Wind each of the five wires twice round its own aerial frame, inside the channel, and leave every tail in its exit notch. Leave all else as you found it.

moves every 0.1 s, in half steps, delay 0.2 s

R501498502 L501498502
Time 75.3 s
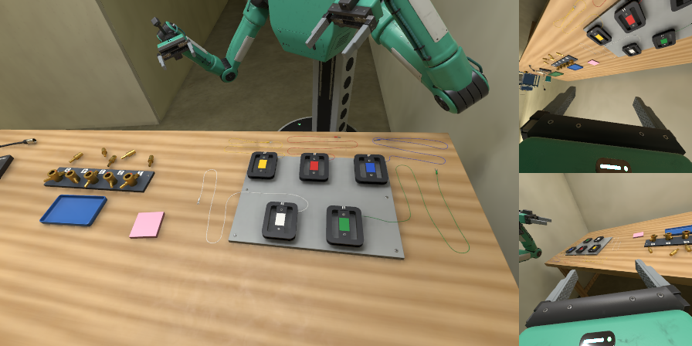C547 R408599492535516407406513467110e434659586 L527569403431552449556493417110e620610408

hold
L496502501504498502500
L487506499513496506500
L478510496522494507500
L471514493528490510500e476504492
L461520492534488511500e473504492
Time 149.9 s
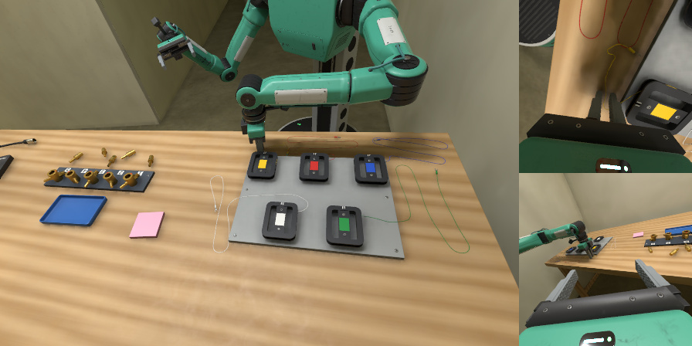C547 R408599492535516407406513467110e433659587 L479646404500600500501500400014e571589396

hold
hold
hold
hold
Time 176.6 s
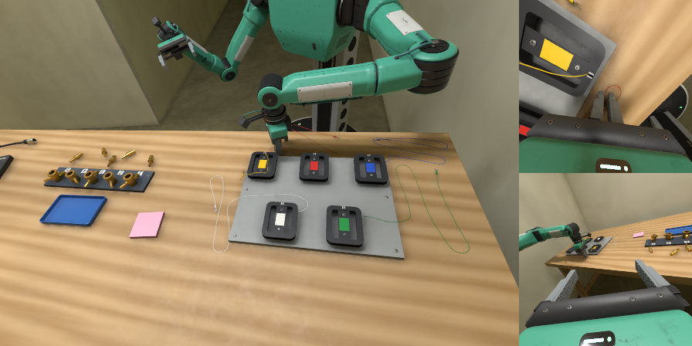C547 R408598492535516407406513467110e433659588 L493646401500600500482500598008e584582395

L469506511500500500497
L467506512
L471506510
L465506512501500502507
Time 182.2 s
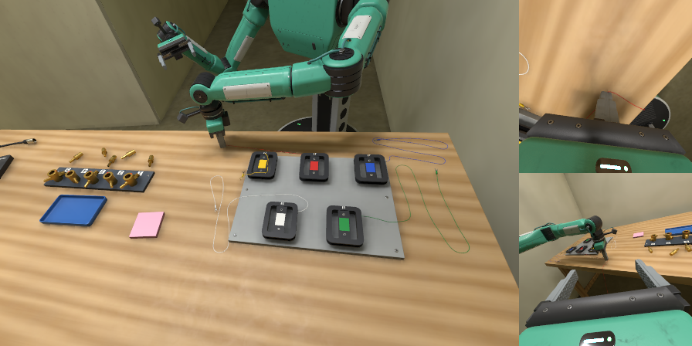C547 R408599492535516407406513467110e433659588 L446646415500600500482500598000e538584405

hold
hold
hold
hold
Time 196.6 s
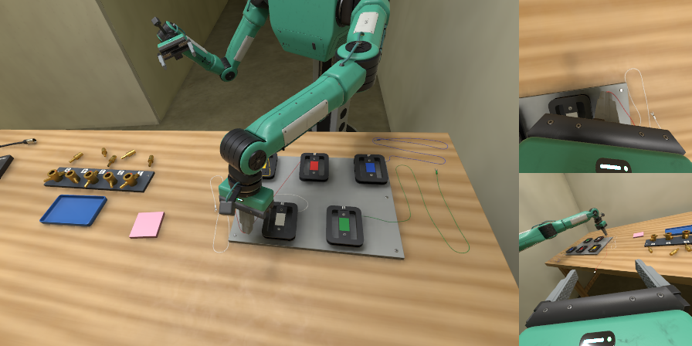C547 R408599492535516407406513467110e433659588 L474635324488597479411498545000e546580401

L583494452501476504500
L587494457501476502500
L589502464504474499500
L587512471506472501500
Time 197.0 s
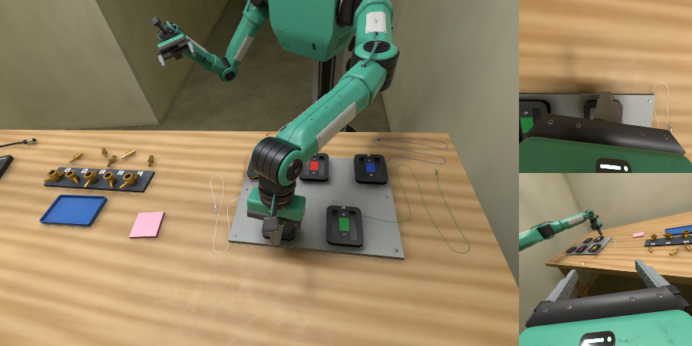C547 R408599493534516407406513467110e433659588 L491635316490598481405496530000e556580398

L574512477506476501500
L558504483504480499500
L545490484502484499500
L534480487500490500500
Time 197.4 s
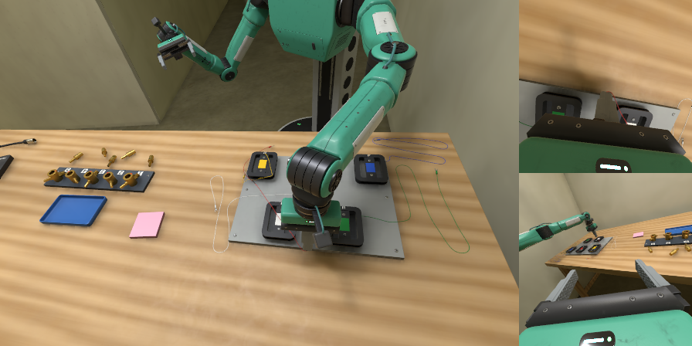C547 R408599492535516407406514467110e433659588 L507637313494599487401495512000e564581396

R502498499 L527482487497494499500
L526492488497494499500
L547496491503486498500
L573498497511476495500
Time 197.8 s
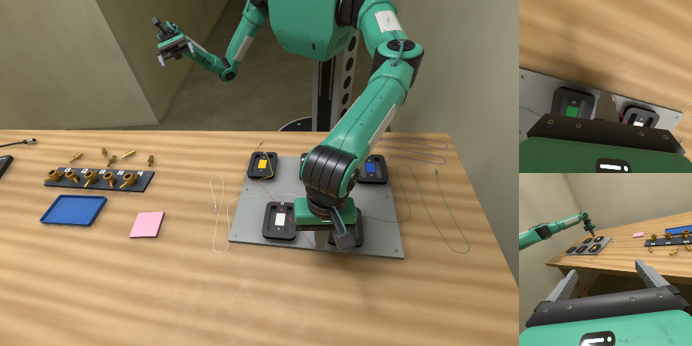C547 R408599492535516407406514467110e433659588 L513635313496600491400496504000e567580396

L589496508509470496500
L591496514505470497500
L582496518502474499500
L565496514499478498500
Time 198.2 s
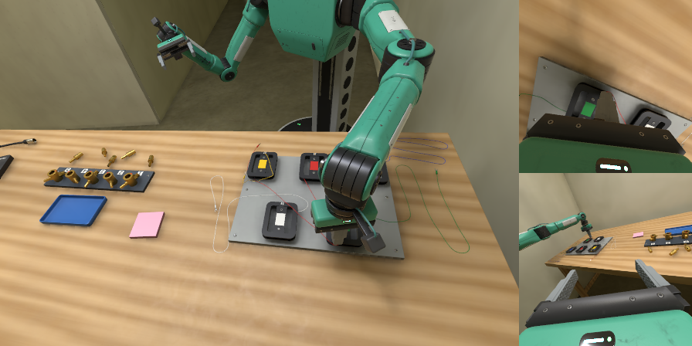C547 R408599492535516407406514467110e433659588 L525635316499600499401499489000e575580395

L542496506497486499500
hold
L514498493
hold
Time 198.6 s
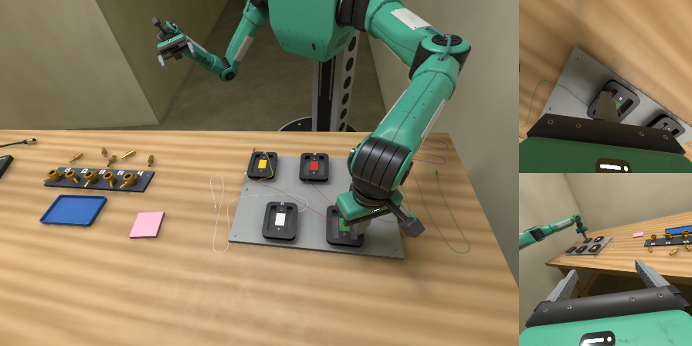C547 R408599492535516407406514467110e433659588 L536635320499600501403499475000e591580395

hold
hold
R503498501 L513496491
L518496495496496498500
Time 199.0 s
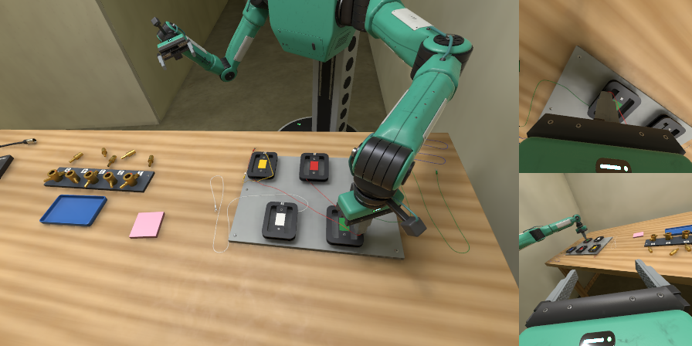C547 R408599492535516407406514467110e433659588 L536635321499600501403499474000e591580395

L547498512496484498500e549494506
L575502534497472499500e594496514
L585508552497468499500e608500522
L579514558499468498500
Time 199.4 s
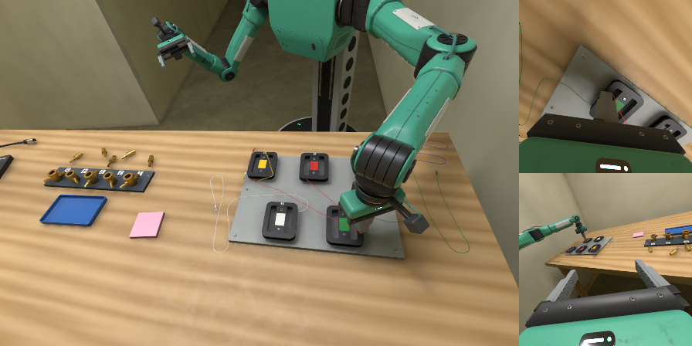C547 R408599492535516407406514467110e433658588 L539636322499600501405500470000e596580396

R502498499 L570510566499466498500
L564504570499466498500
L552498564499470498500
L539496551501478497500
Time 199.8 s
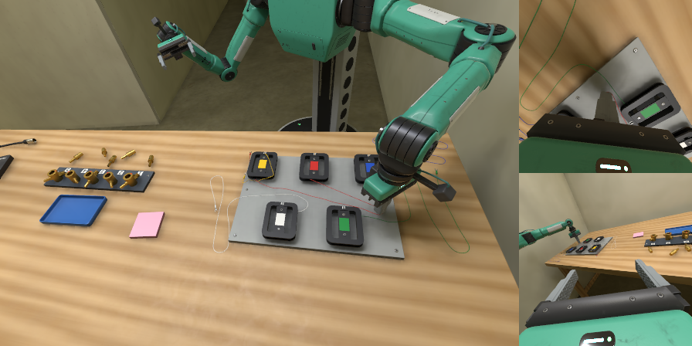C547 R408599492535516407406514467110e433659588 L553638336499600500415499448000e619580402

L529488536501484497500
L522480522501490497500
L519484514501494497500
L519492514498492497500
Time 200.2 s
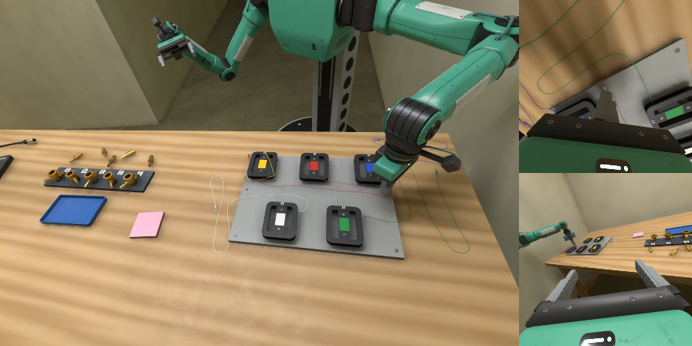C547 R408599492535516407406514467110e433659588 L559637348498600500425499434000e630580408

L523494538498482497500
L527494566501470497500
L523494578501464497500
L516496578501464497500
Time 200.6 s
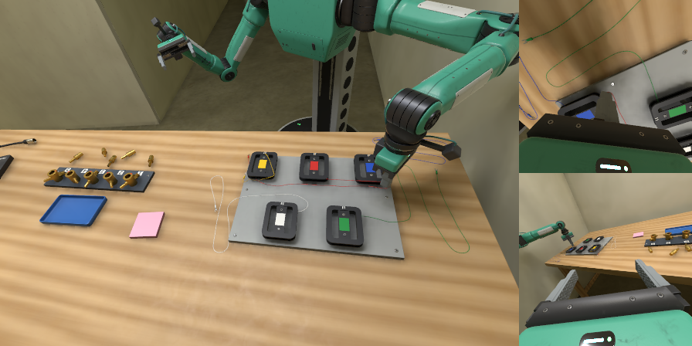C547 R408599492535516408406514467110e433659588 L560636353499600499430499428000e635580410

L506498578501464497500
L499500578501462497500
L491500573501462497500
L485500570503464498500
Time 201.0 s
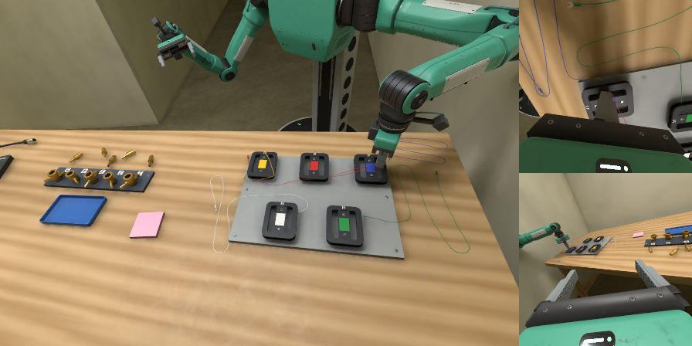C547 R408599492535516407406514467110e433659588 L561635369499600499451498413000e642580416

L476504569503464498500
L470508566501464497500
L463510563501464497500
L457510558503464498500
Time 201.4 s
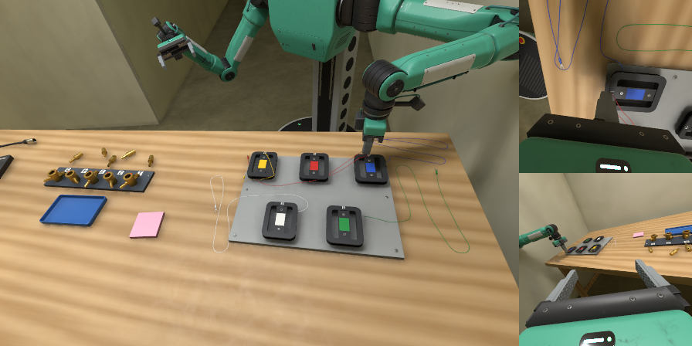C547 R408599492535516407406514467110e433659588 L555636384498600499478499403000e643580416

L452506551503464498500e454498468
L447502547503464498500e449496467
L445498539502464499500e443498466
L445498532502464499500e439500466
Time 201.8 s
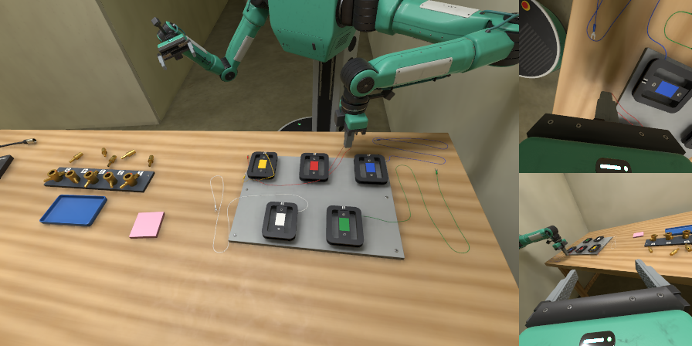C547 R408599492535516408406514467110e433658588 L544639394499600499505499400000e636581411

L453498524502464499500
L462498516502464499500
L467498512503464501500
L467498508503464501500
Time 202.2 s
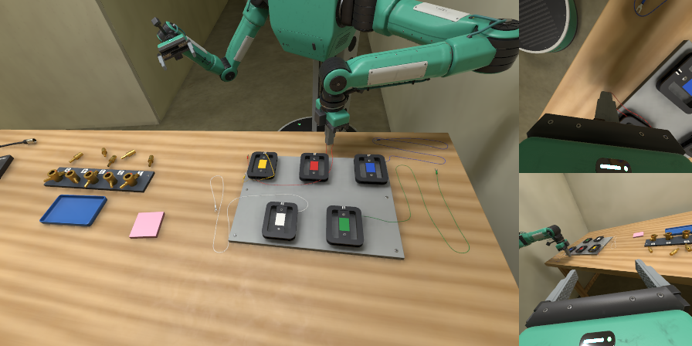C547 R408599492534516407406514467110e433659588 L532639399500600499533499405000e625580405

L466498503503464501500
L468496499500466500500
L474496498500472500500
L480496499501478502500
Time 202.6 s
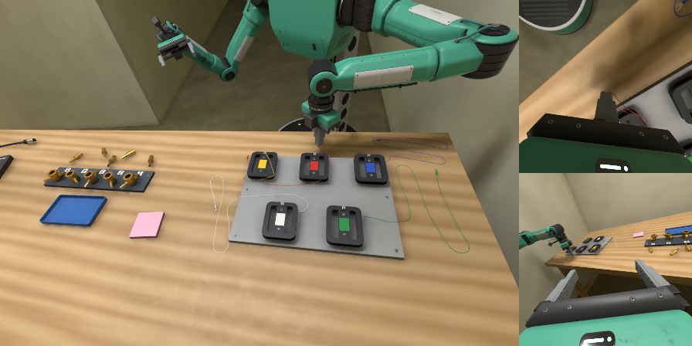C547 R408599492534516407406513467110e433659588 L524640399500600499557500418000e617581401

L489496502501488502500
hold
hold
L499502506502516499500
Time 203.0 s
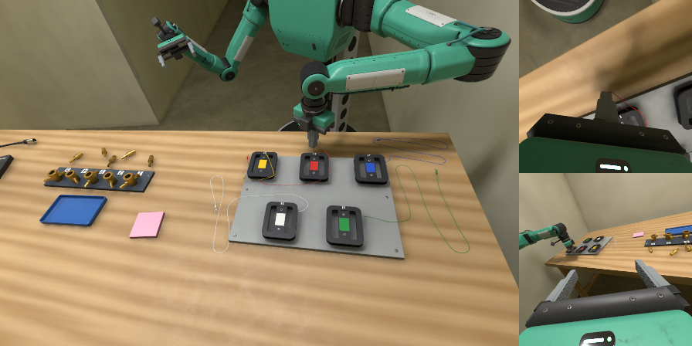C547 R408599492535516407406513467110e433659588 L520640398500600499570500429000e613581400

L501508504502532499500
L501510504501538502500
L502510503501540502500
L505512504501540502500
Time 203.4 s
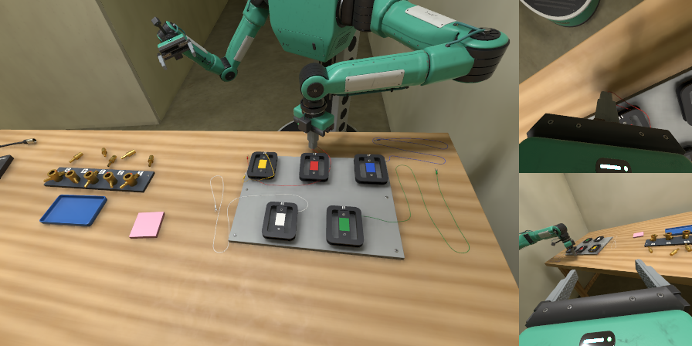C547 R408599492534516407406513467110e433659588 L520641397501600499562499421000e612582400

L505512504501538502500e506498501
L505510504501532502500
L502508503502526499500
L501510504502516499500
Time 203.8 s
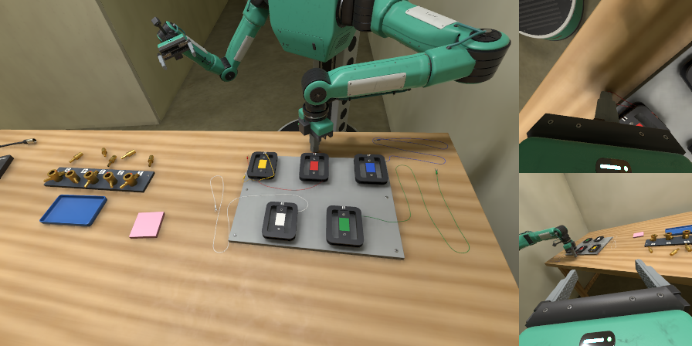C547 R408599492535516407406513467110e433659588 L521644396500600499537499407000e614582400

L501512504
hold
L500508507
hold
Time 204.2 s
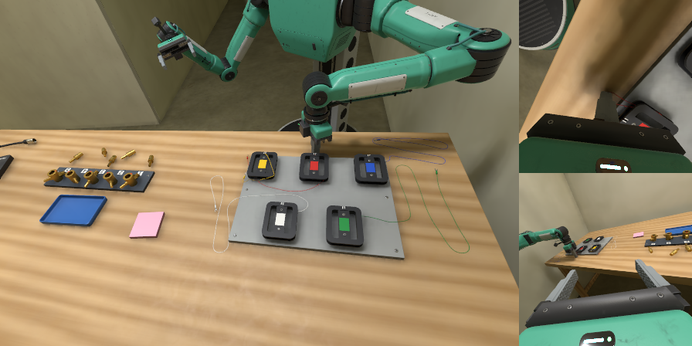C547 R408598492535516407406513467110e433659588 L522646395500600499526499403000e614582400

hold
L501498502500500500500
hold
L499498503
hold
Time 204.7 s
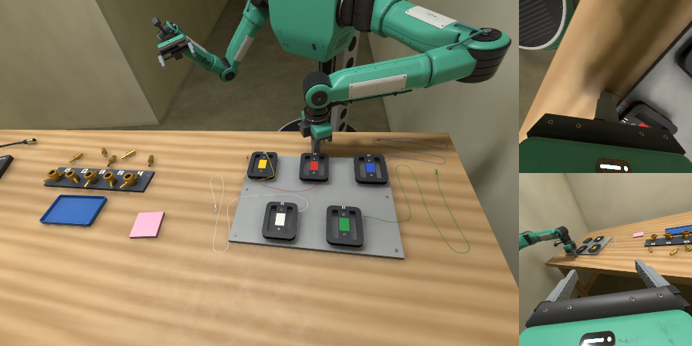C547 R408599492534516407406514467110e433659588 L522646395500600498526498404000e614582400

L501498502500500500500
hold
hold
hold
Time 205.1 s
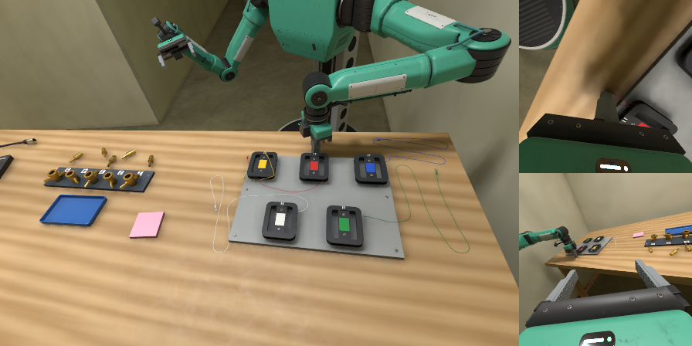C547 R408599492535516407406513467110e433659588 L522646395500600498526498404000e614582400

hold
L499498503500500500509
hold
hold
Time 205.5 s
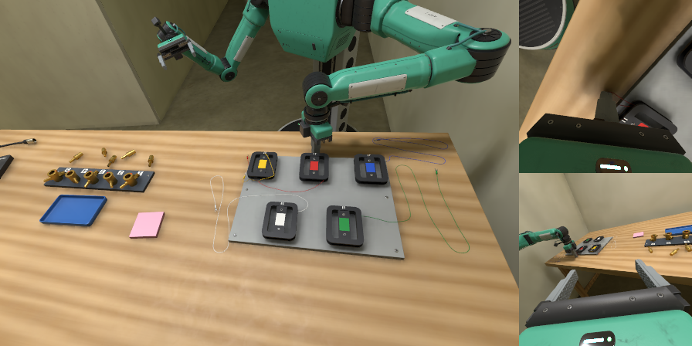C547 R408599492535516407406513467110e433659588 L522646395500600498526498404000e614582400

L501498502
L501500504501482502500
L500506507502446503500
L500508507501422502500
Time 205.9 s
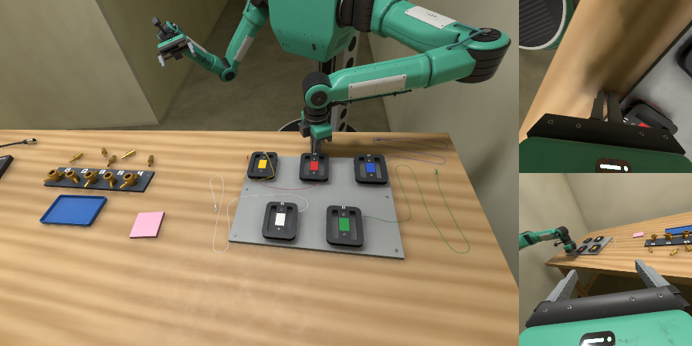C547 R408599492535516407406514467110e433659588 L522646395500600499528499404008e614582400

L499508506502414499500
L496508505500412500500
L497508502498412501500e499500498
L499508498500410500500e499496498
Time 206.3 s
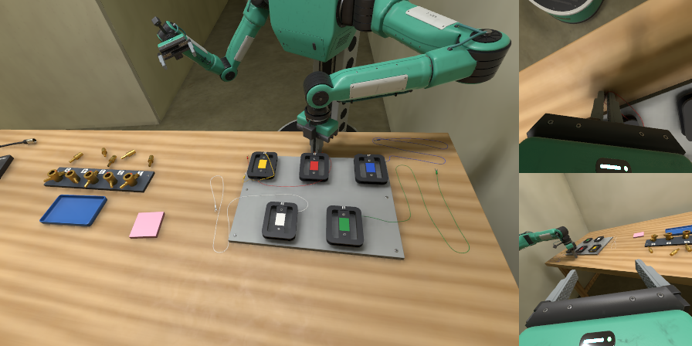C547 R408598492535516407406513467110e433659588 L523646396500600500576500435007e615583400

L498508497500410500500
L494508499498430501500
L491506501494462502500
L483506504493482500500
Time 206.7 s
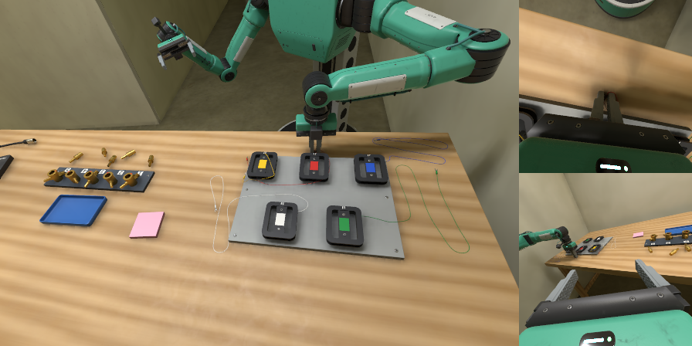C547 R408599492534516407406514467110e432659588 L522646397500600500600500495007e614583400

L472506509496488501500
L467506512498488501500
L468506514498486501500
L468506514499486503500
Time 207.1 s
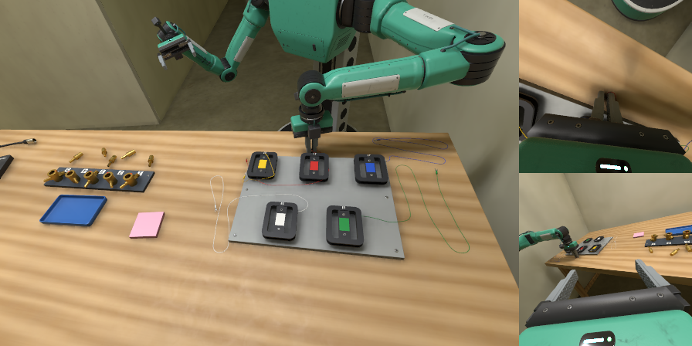C547 R408599492535516408406513467110e432659587 L518645397501600497599500511007e611583399

L470506516501488502500
L465506516501488502500
R498500501 L463506517501488502500
L465506519501488502500
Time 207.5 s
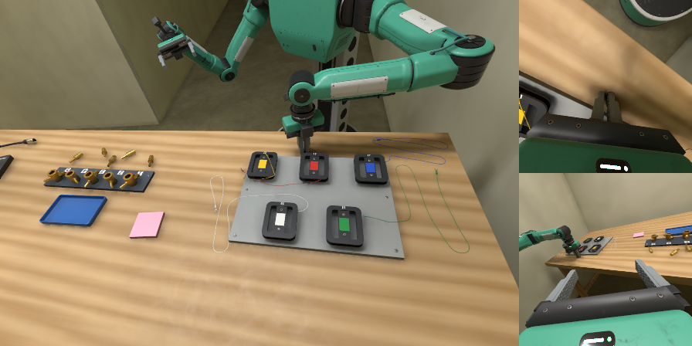C547 R409598492535516407406513467110e432659588 L513645399501600496598500521007e605584398

L465506519501486502500
L465506519501486502500
L463506517502488503500
R499500503 L462506518502488503500
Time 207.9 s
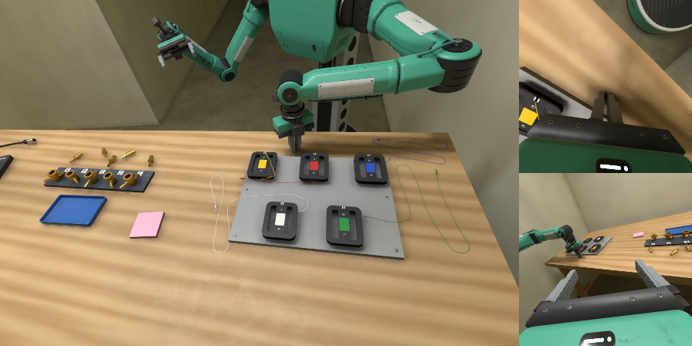C547 R408599492534516407406513467110e432659588 L506645400502600495595500532007e598584396

L458506523502488503500
R493502507 L451506528503490505500
L448506530503490505500
L444506535504488507500
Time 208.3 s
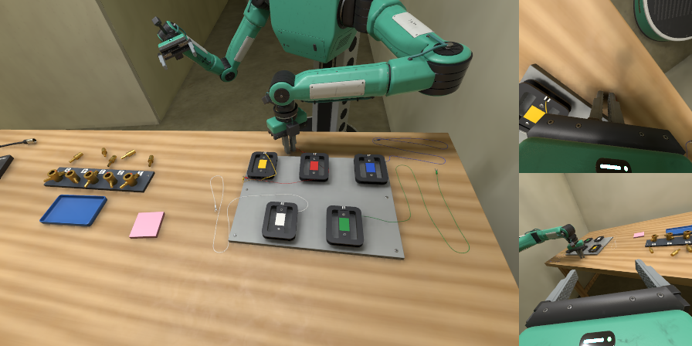C547 R409598491535516408406513467110e432659587 L502645400504600495591499542010e592584395

L437506539506488508500
L439506538506490508500
L500498500500500500500
L514498493
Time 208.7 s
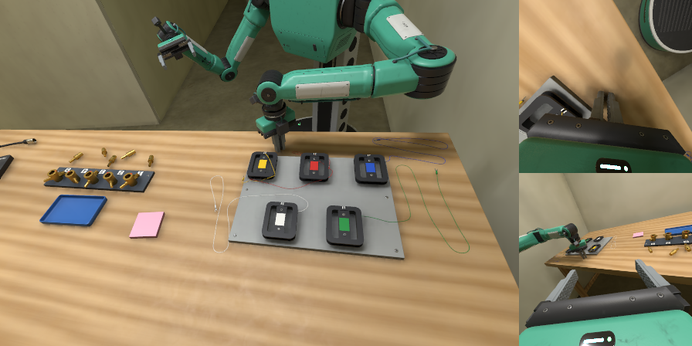C547 R407599493534516407406514468110e433659588 L494645404504600495587499549007e584585395

R509496496 L513498494
R504498499 L509498499
hold
hold
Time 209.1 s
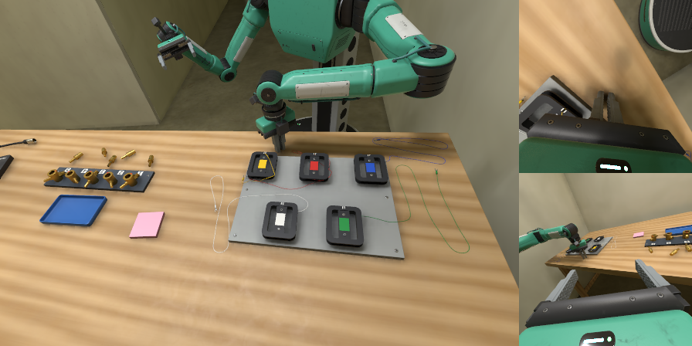C547 R408599492535516408406513467110e432659588 L495645403504600495587499550008e584585395

hold
R497498507 L495502503505500504500
L495504503509500506500
L492504506505498504500
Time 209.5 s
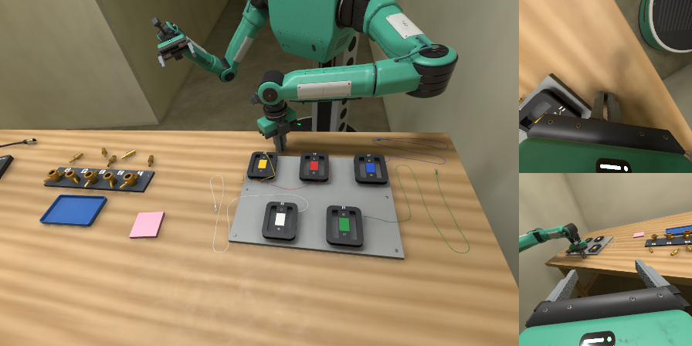C547 R408599491535516408407514467110e432659587 L495645403503600496587500550008e586585395

R503500501 L486504507497494499500
L479504512496492498500
L471504514497490499500
L468504517500488500500
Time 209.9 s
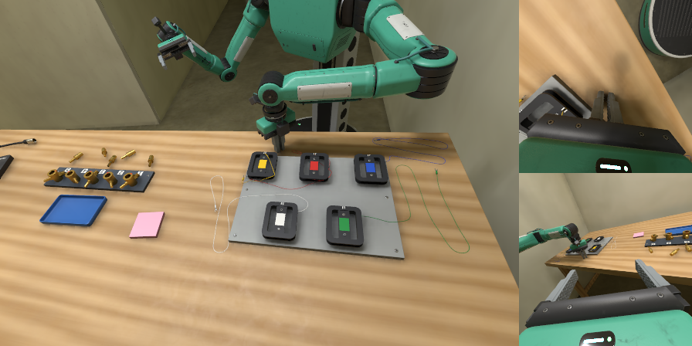C547 R409598492535516407406513467110e432659588 L494646403502600497585500552007e585586395

L470504516501490502500
L470504516501490502500
L470504516501490502500
L470504516500490500500
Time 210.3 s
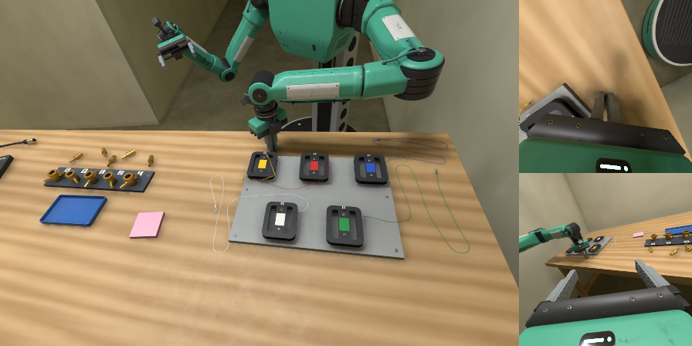C547 R408599492534516407406513467110e432659588 L488646405502600497581500559007e579586395

L470504516500488500500
L468504517502488503500
L473504513503490505500
R501498502 L477504513503492505500
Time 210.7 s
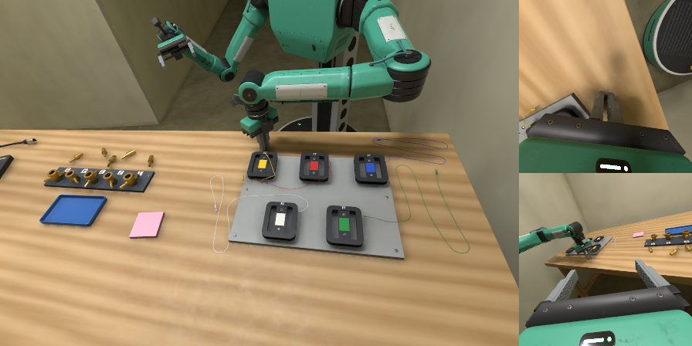C547 R408599492534516407406514467110e432659588 L482646408503600497575500566007e572586395

L483504511502494503519
L493502512
L503502512
L509502511
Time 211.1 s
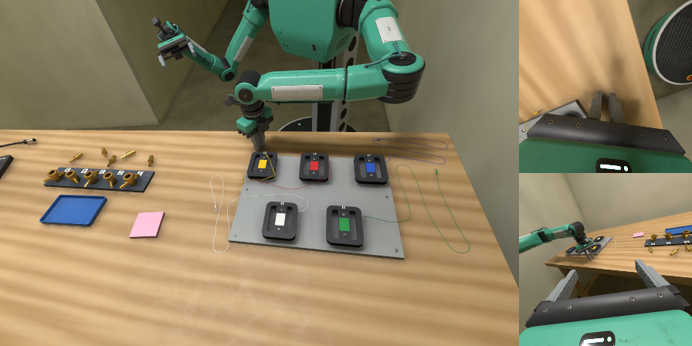C547 R408599492534516407406513467110e432659588 L478646410500600500571500570024e569587396

R503498501 L512500511
hold
L506500501500500500497
L512496492
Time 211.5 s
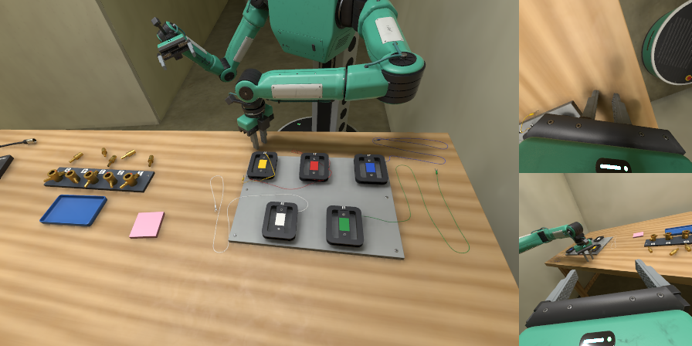C547 R408599492535516407406513467110e432659588 L479646412500600499571500570026e570587396

L519490485
L512470489
L503454498
R501498502 L501446502e499470498
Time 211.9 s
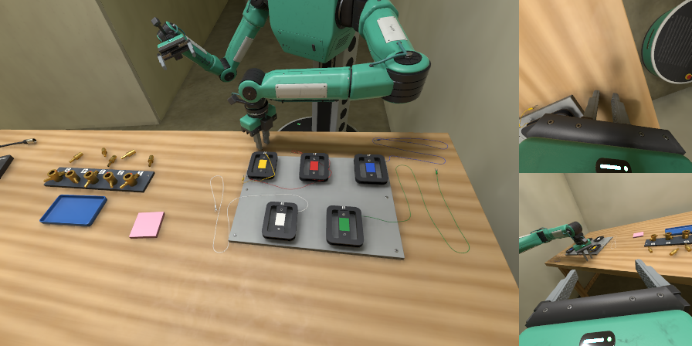C547 R408599492535516407406514467110e432659588 L481644410500600500571500570023e572587395

L503450501e496476501
L503468501e497486499
Le496494501
hold
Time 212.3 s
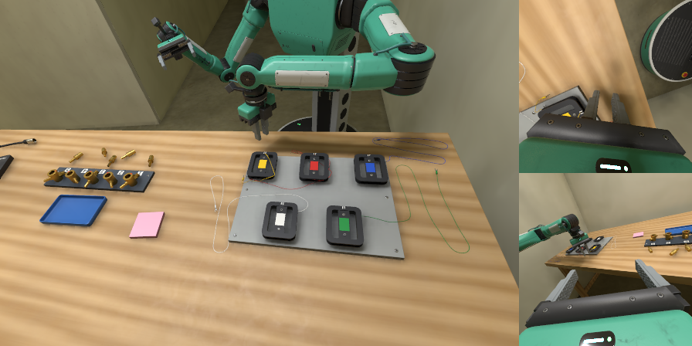C547 R408598492535516407406513467110e432659588 L481634410500600499571500570023e573582395

hold
L505494504500546500500
L511490505500594500500
L516486502500608500500
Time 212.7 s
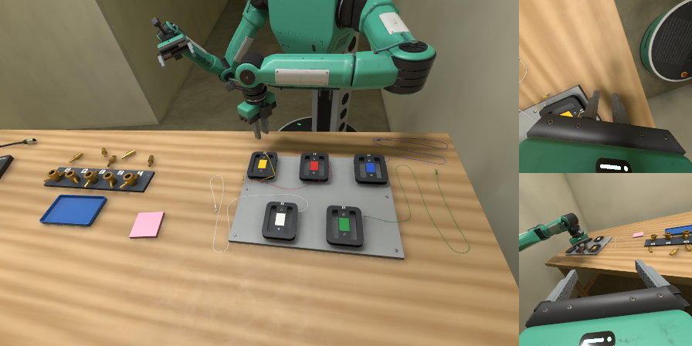C547 R408599492535516407406514467110e432659588 L481633410500600500575500567023e573581395

L518484498500608500500
L518484495500610500500
L520486494500610500500e514492500
L522488490499610498500e516494499
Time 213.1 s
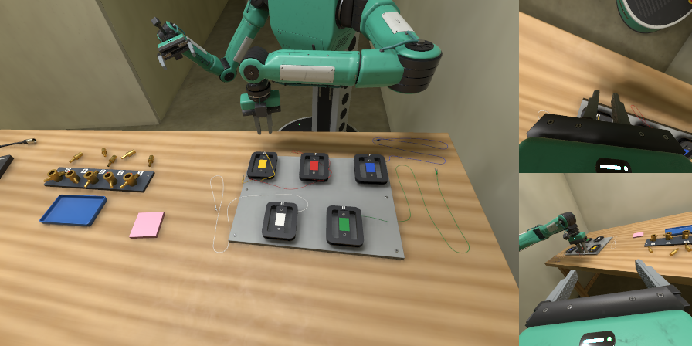C547 R408599492535516407406513467110e432659588 L484630410500600500600500491023e575581395

L522490486499610498500e519500499
L521496484502610499500e519502499
L521496484502608499500e522500500
L519496482500608500500e519502499
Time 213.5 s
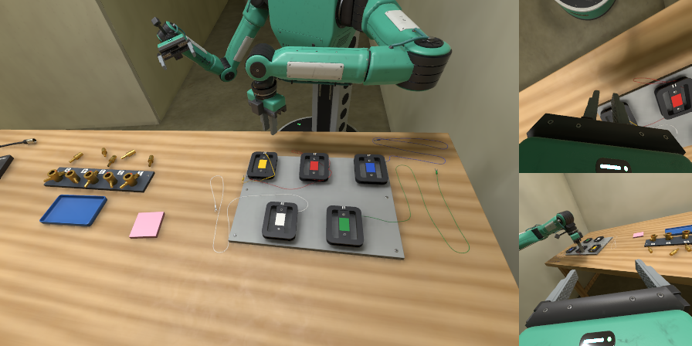C547 R408599492535516407406514467110e433659588 L489628407500600500559500420023e580580395

L518496481500608500500e517504501
L517498482500610500500e517500501
L515500483500610500500e510500501
L512498482500610500500e510500501
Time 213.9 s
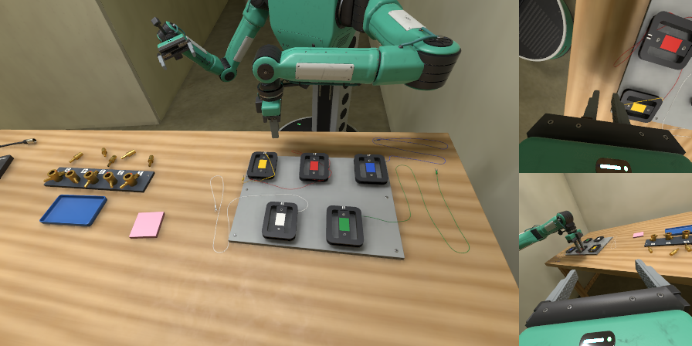C547 R408599492535516407406514467110e432659588 L493628403500600500481500402023e584580395

L511498483500608500500
L508500487500610500500
L507502488500610500500
L506502491499610498500
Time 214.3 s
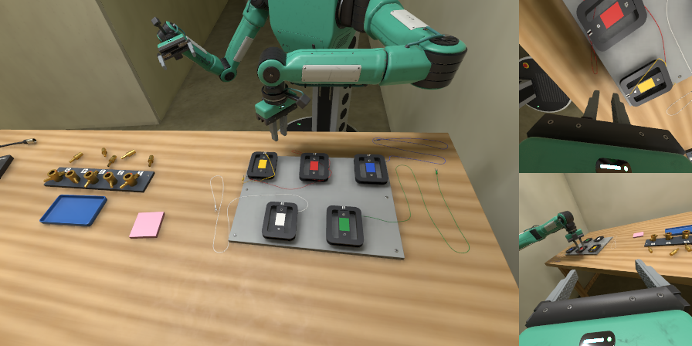C547 R408599492535516407406513467110e432659588 L495628399500600500414500448023e588580395

L506502494499608498500
L505502497500610500500e502500499
L503502498500610500500
L501502502500610500500
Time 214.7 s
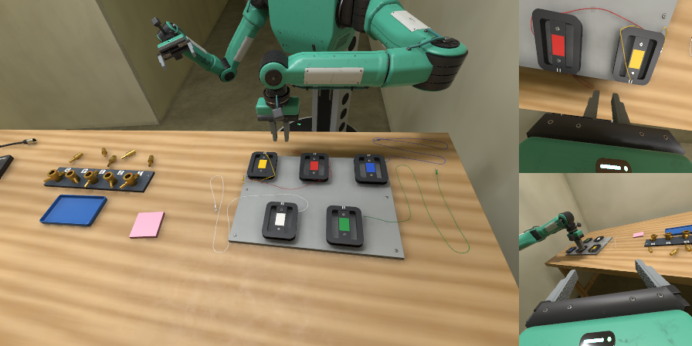C547 R408599492535516407406514467110e432659588 L496629397500600500404500529023e589581395

L501502504500606500500
L502502506500588500500e497498499
L502502506500566500500
L501500504500546500500
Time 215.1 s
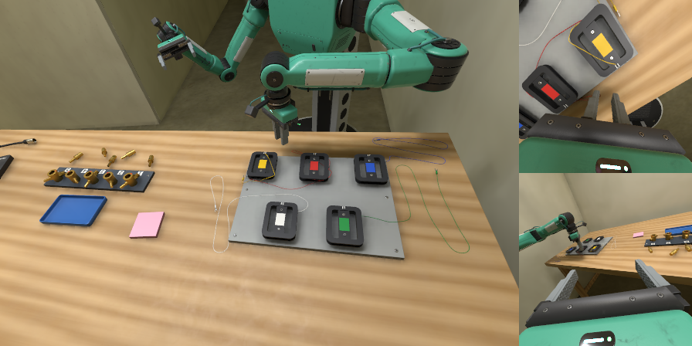C547 R408599492535516407406514467110e432659588 L497630397500600500455500589023e589582395

L501500504499528498500
L502498503499514498500
L501498502500506500500
hold
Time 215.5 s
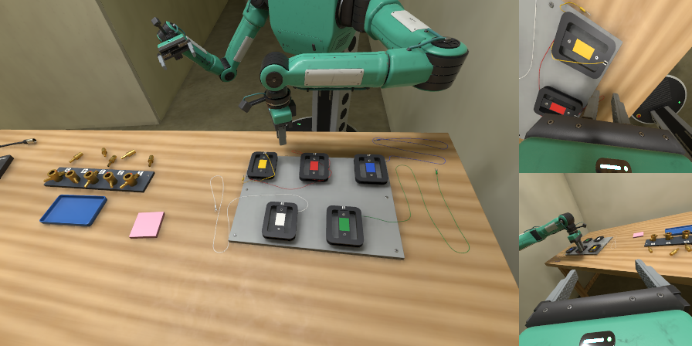C547 R408599492535516407406514467110e432659588 L497630397500600500485500599023e589581395

hold
L505496504500456500497
L509494506500414500500
L515492504498400501500
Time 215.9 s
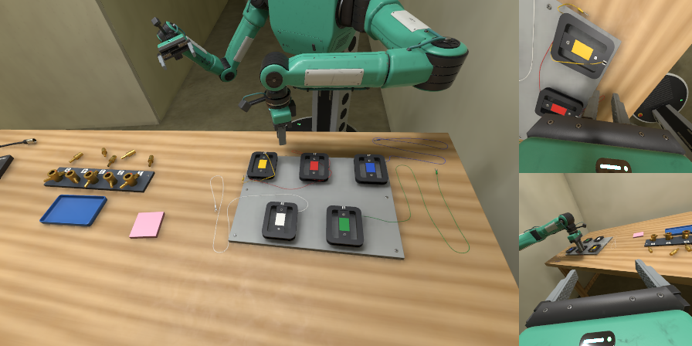C547 R408599492535516407406514467110e432659588 L497630397500600500482500598023e589581395

L521492503498400501500e517494501
L523494499501400502500e520494501
L527496497501400502497e521498503
L526500495500398500500e521502503
